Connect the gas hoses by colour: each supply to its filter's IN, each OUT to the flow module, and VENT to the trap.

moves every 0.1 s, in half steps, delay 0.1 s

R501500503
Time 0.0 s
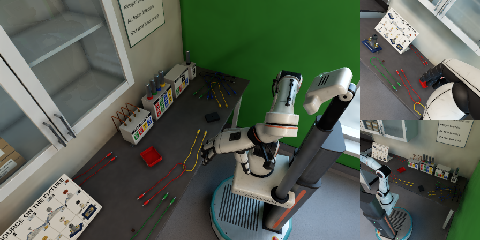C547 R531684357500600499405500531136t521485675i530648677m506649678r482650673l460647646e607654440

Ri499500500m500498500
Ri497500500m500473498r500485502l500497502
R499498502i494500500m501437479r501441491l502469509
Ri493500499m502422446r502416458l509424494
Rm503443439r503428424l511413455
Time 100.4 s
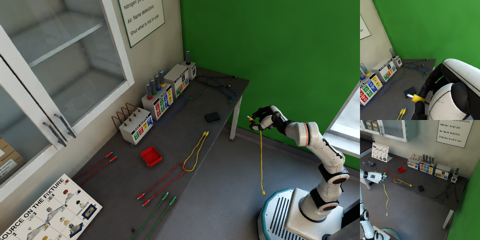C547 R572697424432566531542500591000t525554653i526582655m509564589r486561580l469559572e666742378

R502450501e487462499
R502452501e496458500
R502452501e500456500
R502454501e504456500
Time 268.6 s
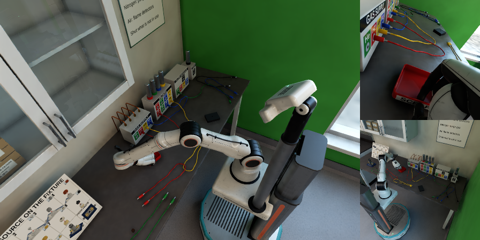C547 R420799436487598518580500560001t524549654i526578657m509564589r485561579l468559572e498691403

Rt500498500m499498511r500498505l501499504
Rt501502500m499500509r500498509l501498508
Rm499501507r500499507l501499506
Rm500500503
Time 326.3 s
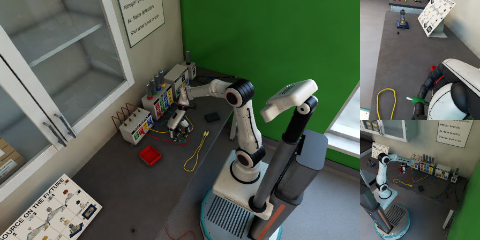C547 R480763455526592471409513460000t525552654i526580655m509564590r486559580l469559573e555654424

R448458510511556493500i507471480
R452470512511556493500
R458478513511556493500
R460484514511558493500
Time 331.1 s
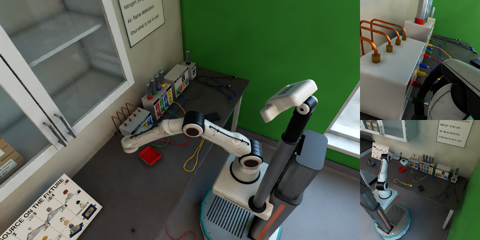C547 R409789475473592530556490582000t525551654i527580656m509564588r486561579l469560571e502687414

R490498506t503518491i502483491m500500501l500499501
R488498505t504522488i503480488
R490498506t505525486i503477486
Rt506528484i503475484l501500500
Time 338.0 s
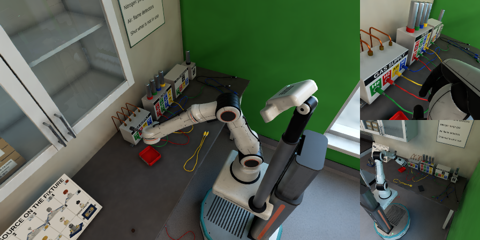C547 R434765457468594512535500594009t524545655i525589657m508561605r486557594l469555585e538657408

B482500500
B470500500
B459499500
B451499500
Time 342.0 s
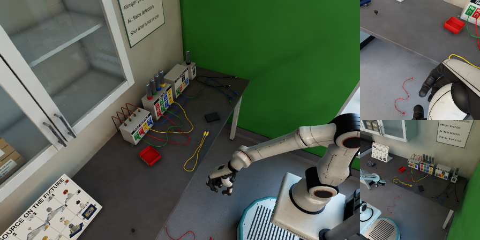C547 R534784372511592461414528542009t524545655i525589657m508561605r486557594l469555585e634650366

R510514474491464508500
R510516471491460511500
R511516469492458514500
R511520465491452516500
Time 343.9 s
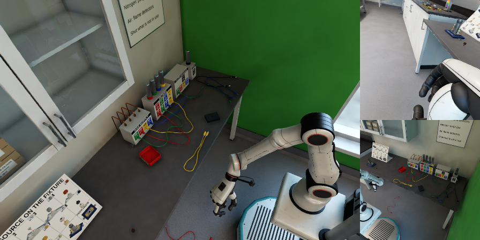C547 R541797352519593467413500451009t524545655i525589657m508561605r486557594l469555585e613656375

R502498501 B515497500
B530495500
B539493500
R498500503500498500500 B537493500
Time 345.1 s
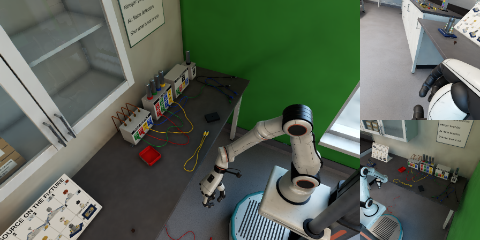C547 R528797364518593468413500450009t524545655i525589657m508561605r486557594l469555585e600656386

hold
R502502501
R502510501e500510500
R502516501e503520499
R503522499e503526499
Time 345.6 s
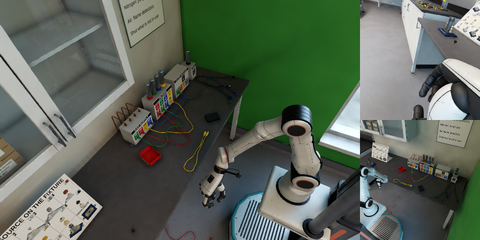C547 R528800364518593468413500450009t524545655i525589657m508561605r486557594l469555585e599658386

R502528501e500530500
R502534501e500536500
R502540501e500540500
R502544501e497542501
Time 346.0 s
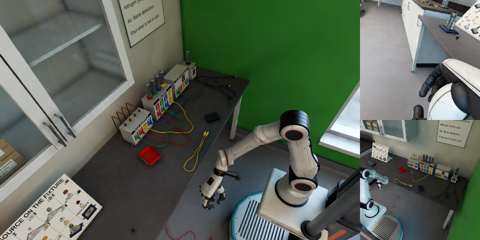C547 R528806364518593468413500450009t524545655i525589657m508561605r486557594l469555585e599664386

R502550501e492546502
R500548500e495546502
R501542498e498542499
R503538499e500540500
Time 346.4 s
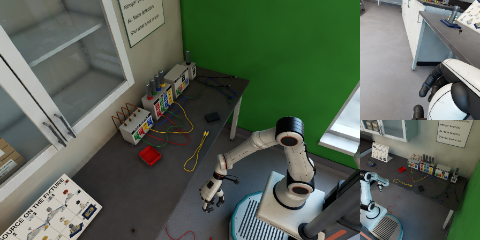C547 R527818364518593468413500450009t524545655i525589657m508561605r486557594l469555585e598676387

R503540502e500540500
R502538501e500540500
R502538501e503540499
R502538501e503540499
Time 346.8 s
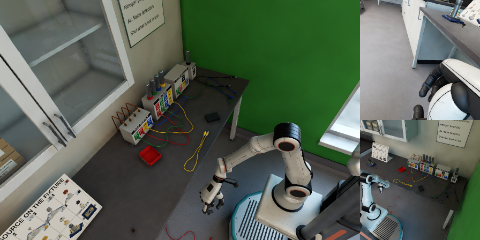C547 R528826364518593468413500450009t524545655i525589657m508561605r486557594l469555585e598682387

R502540501e500542500
R503540499e500540500
R500538500e501540498
R500540500e500542500
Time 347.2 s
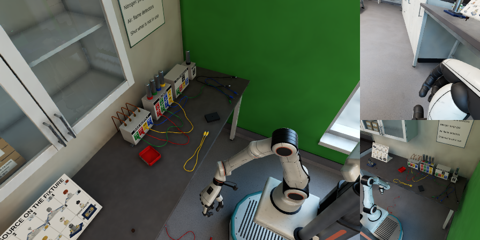C547 R528835364518593468413500450009t524545655i525589657m508561605r486557594l469555585e598691387

R502538501e501540498
R503538499e503540499
R502540501e500542500
R502540501e500542500
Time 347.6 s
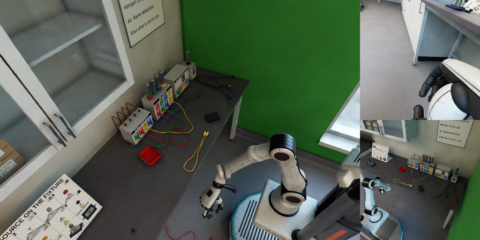C547 R528845364518593468413500450009t524545655i525589657m508561605r486557594l469555585e598703387

R502538501e500540500
R502538501e500540500
R500538500e501540498
R500540500e500542500
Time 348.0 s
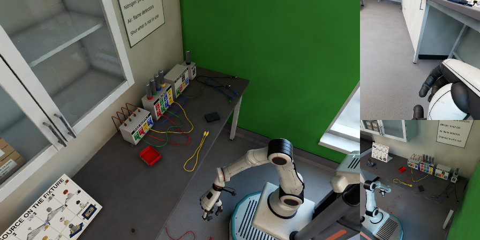C547 R528854364518593468413500450009t524545655i525589657m508561605r486557594l469555585e598712387

R502540501e501542498
R502542501e500542500
R503538499e503540499
R503540499e500542500
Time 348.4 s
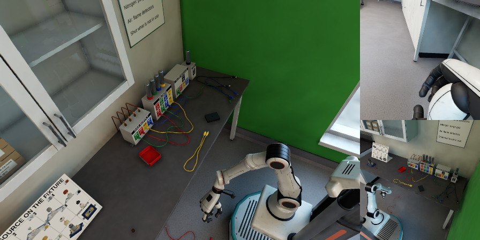C547 R528863364518593468413500450009t524545655i525589657m508561605r486557594l469555585e598721387

R500540500e499540502
R500538500e500540500
R502536501e503540499
R502538501e503540499
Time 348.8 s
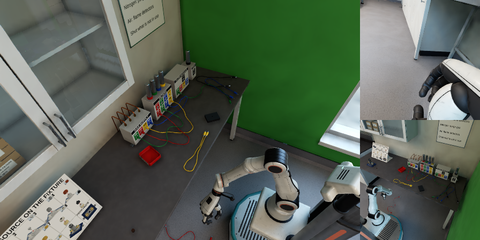C547 R528871364518593468413500450009t524545655i525589657m508561605r486557594l469555585e598728387

R502540501e500542500
R500542500e497542501
R500540500e497540501
R502540501e500540500
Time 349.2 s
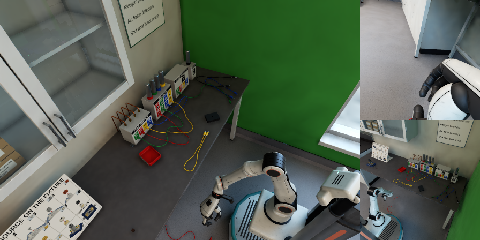C547 R527881364518593468413500450009t524545655i525589657m508561605r486557594l469555585e598739387

R502538501e503540499
R502538501e503540499
R500538500e500540500
R500538500e501540498
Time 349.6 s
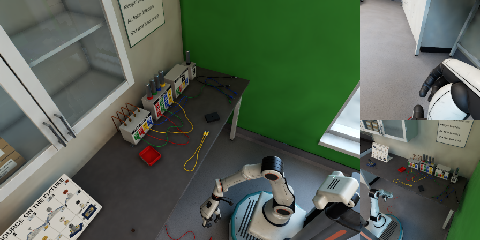C547 R528890364518593468413500450009t524545655i525589657m508561605r486557594l469555585e598748387

R502532501e506538497
R502526501e511534497
R500518500e506524497
R500512500e503516499
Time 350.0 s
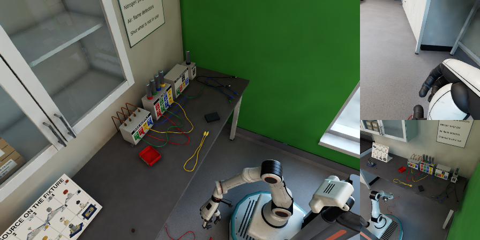C547 R528896364518593468413500450009t524545655i525589657m508561605r486557594l469555585e600755386

R502506501
R502502501
hold
hold
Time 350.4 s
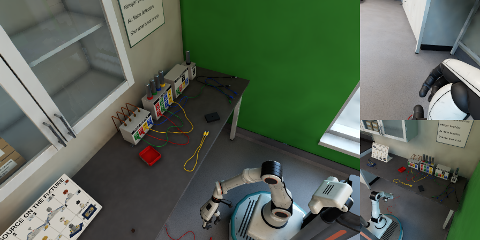C547 R528897364518593468413500450009t524545655i525589657m508561605r486557594l469555585e600756386

hold
R498520499500486500500
R497544498500472500500
R496568500500458500500
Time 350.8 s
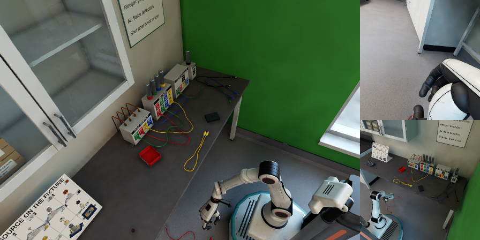C547 R527900364521593470417500444009t524545655i525589657m508561605r486557594l469555585e597757387

R494582499500448500500
R494590499500444500500
R494590499499444502500
R494592499497442501500
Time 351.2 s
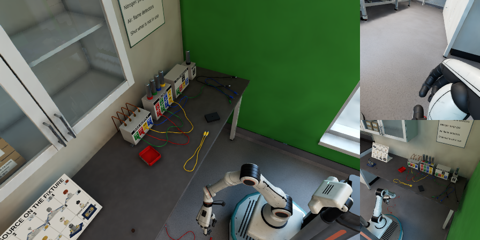C547 R526918364531593480445501416009t524545655i525589657m508561605r486557594l469555585e576771392

R495592497500442500500
R495590497502444501500
R495588497499444502500
R496588500499444502500
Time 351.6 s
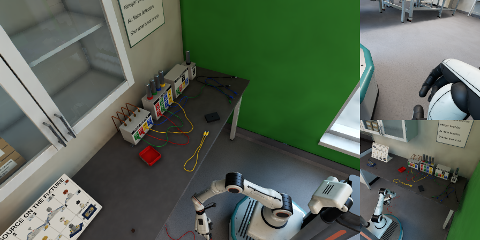C547 R525941365537593497493500400009t524545655i525589657m508561605r486557594l469555585e554797390

R496590500501444503500
R497592498501442503500
R497590498500444500500
R497590498500442500500
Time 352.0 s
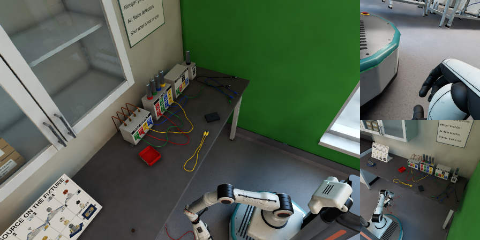C547 R524962365535593513536499407009t524545655i525589657m508561605r486557594l469555585e544820382

R497592498501442503500
R497600498501446503500
R498606499501450503500
R498606499501464503500
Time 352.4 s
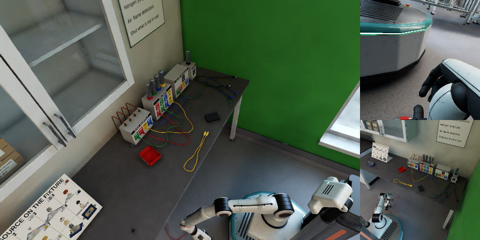C547 R523984366527593526570499429009t524545655i525589657m508561605r486557594l469555585e543846372

R498606499501476503500
R497588501501488503500
R498566499500494504500
R498536499500498504500
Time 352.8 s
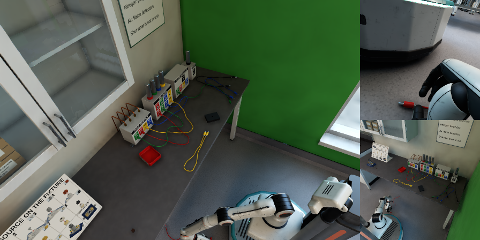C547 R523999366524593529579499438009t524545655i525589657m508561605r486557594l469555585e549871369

R498512499
R496498500
hold
hold
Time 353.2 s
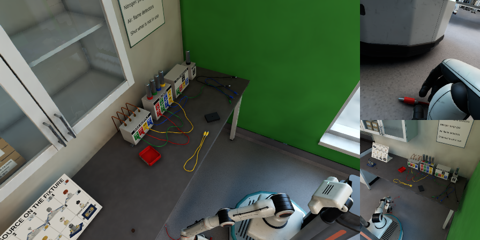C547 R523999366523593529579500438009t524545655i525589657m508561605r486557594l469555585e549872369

R512502507
R527506513
R530516512
R518526508499498502500
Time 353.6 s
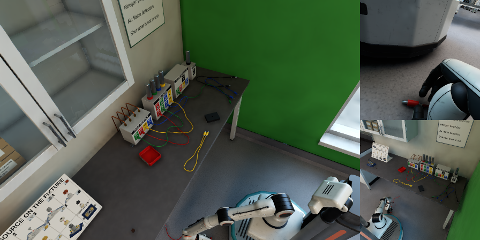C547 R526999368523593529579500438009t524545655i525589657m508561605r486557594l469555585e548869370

R510532506
R503528502
R502518501
R500506500500500500500t500498500
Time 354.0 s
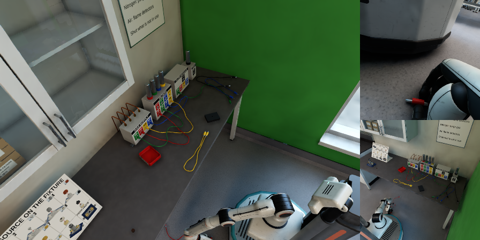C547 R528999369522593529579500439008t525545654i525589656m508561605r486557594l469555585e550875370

Rt500504499i500494498m500501498r500500498l501501498
Rt501511496i502488495m501500496r500500496l501501496
Rt502518493i503482492m501500495r500500496
Rt503527487i505476486m500500495r500500496l501501496
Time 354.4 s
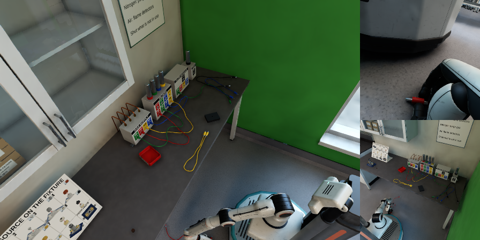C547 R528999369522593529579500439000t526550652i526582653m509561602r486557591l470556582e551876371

R503498499t503528485i505475485m500500495r500500496l501501496
Rt503529485i505474485m500500496r500501496
Rt503529484i506473484m500500496r500501496l500501497
Rt503530483i506472483m500500496r500501496l500501497
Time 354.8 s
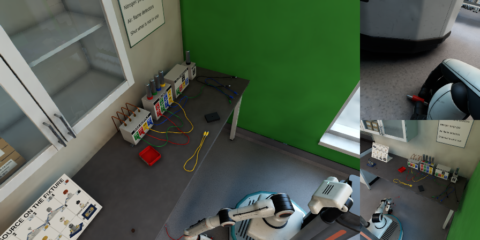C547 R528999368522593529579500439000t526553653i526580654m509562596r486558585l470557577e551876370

Rt503530482i506472482m500500496r500501496l500501497
Rm500500496r500501496l500501497
hold
Rm500502498r499502498l500501498
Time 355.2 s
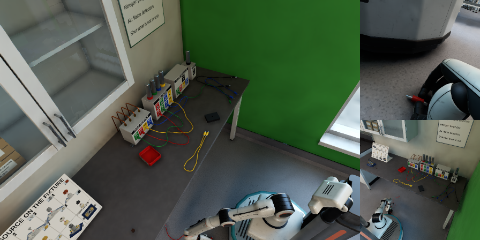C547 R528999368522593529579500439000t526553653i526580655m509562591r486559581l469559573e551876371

hold
R502500501
R502480501
R502454501
R498420499
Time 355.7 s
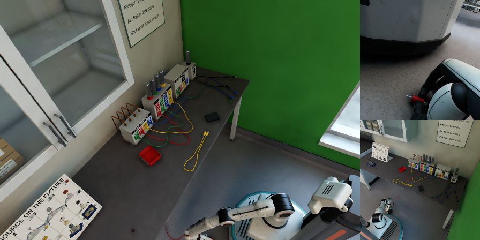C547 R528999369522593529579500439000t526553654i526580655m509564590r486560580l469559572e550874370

R500400500
R498388499500508500500
R501388498499520497500
R499392497499536497500
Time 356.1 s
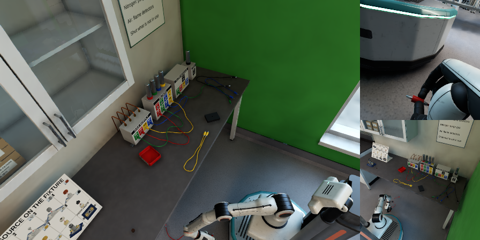C547 R528989368522593528577501436000t526553654i526580655m509564590r486560580l469559572e543848371

R498396499499548497500
R498400499499556497500
R498406499499558497500
R498408499499558497500
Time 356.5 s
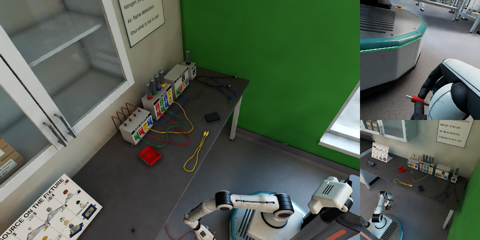C547 R528965367532593517544501410000t526553654i526580655m509564590r486560580l469559572e544820381

R498408499499558497500
R500408500498558499500
R502410501498558499500
R500408500498558499500
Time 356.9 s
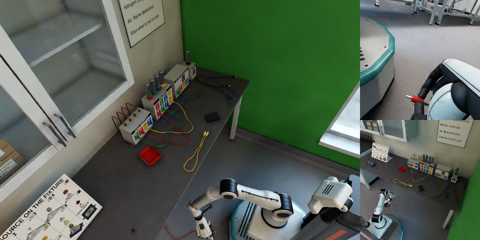C547 R528945366536593501502500400000t526553654i526580655m509564590r486560580l469559572e553799390

R500410500498556499500
R502410501498556499500
R502412501498556499500
R503412499500554500500
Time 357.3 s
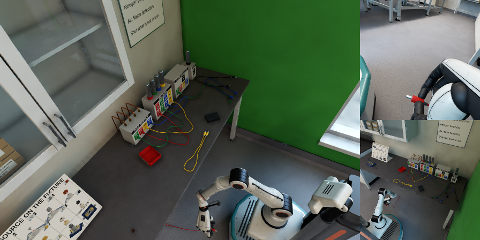C547 R528926366533593485459499409000t526553654i526580655m509564590r486560580l469559572e567780394

R504410500500556500500
R504410500500556500500
R503410499500556500500
R503422499499548497500
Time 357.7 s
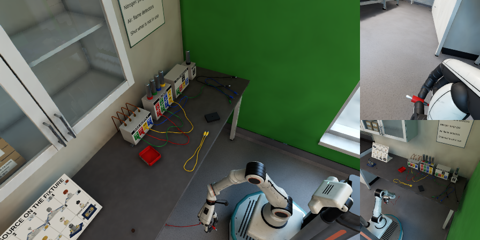C547 R528906365523593472424499435000t526553654i526580655m509564590r486560580l469559572e588762390

R504436500498538499500
R503462499500522500500
R501486498500508500500
hold
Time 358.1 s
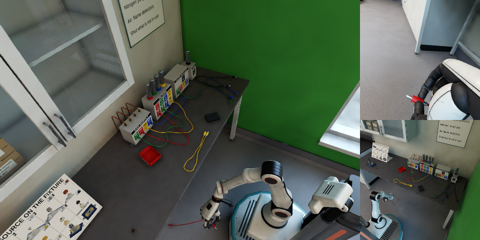C547 R528897365518593468413499451000t526553654i526580655m509564590r486560580l469559572e600756386

Rt503527483i506474482m500501498r500502499
R502498501t502523486i505478485m500501496r500501497l500501498
R502496501t501519489i504481489l500501497
R500492500t500515491i503485491m500501497r499501497e501492498
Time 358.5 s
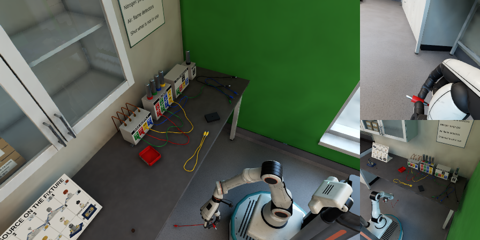C547 R528897365518593467413499450000t526553654i526580655m509565587r486561578l468560571e600756386

R500484500t500512493i503488493m500501500r499502499e500486500
R500478500m500500501r500501501l500500501e500478500
R502472501e500472500
R502466501m500499502l501499502e498466499
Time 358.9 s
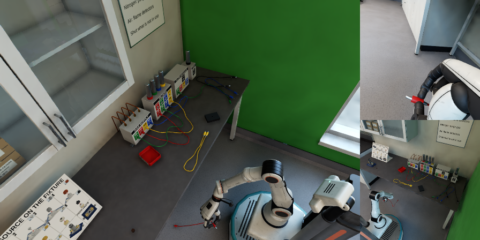C547 R528892364518593467413499450000t525552653i528580655m509565587r486562578l468560570e600752386

R500460500e500462500
R500456500e503460499
R502450501e508456498
R502450501e508456498
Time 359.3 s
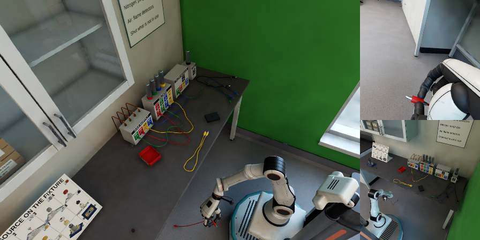C547 R528883365518593467413499450000t525552653i528580655m509564588r486562578l468560571e601743386

R500458500e503460499
R500460500e500462500
R502460501e500460500
R502458501e500460500
